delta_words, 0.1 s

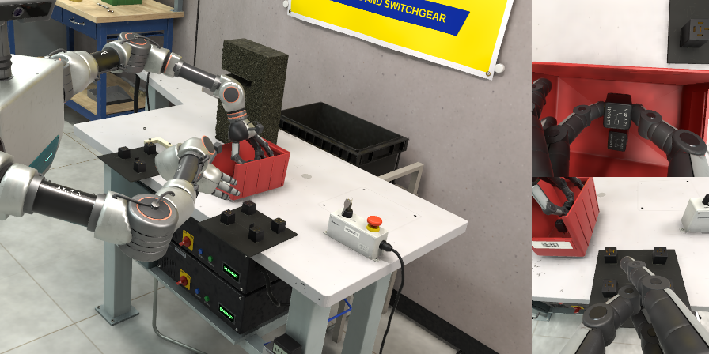R -22 770 1514, 53 55 65, 77 0 -64, 0, tips 0 25 136, 23 9 155, 0 33 156, -23 9 156. L 45 825 1800, 34 92 -18, -72 13 -68, 21, tips 0 18 144, 23 -78 145, 0 -21 147, -23 -78 145. Base. Camera 921, 5 43 90, 99 -12 0

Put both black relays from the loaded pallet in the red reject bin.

R right 0t500505496i500499500m500486499r500500500 L left 1 down 37 tipaway 0 close 15t500473485i500500500m500542475r500500500
